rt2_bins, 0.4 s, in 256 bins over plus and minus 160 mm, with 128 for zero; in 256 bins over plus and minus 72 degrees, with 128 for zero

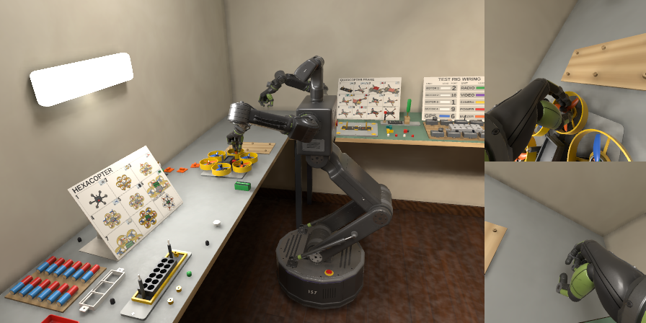R 399 -394 1009, 1 0 -100, 94 -34 1, 11, tips 17 29 106, 18 65 108, 6 44 74, -10 40 66, -21 39 59. L 452 31 884, 4 -3 -100, -74 67 -5, 13, tips 15 -34 123, 23 -59 124, 7 -65 126, -10 -41 65, -22 -39 58. Base. Camera -224 1730 1590, 33 -86 -39, -94 -33 -8

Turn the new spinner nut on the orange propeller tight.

0 128 128 128 128 128 128 227 128 128 128 128 128 128 128 128 128 128 128 128 128 128 128 138 134 128 128 128 128 211 127 135 130 129 125 129 128 125 130 128 128 130 128 128 130 128 128 128
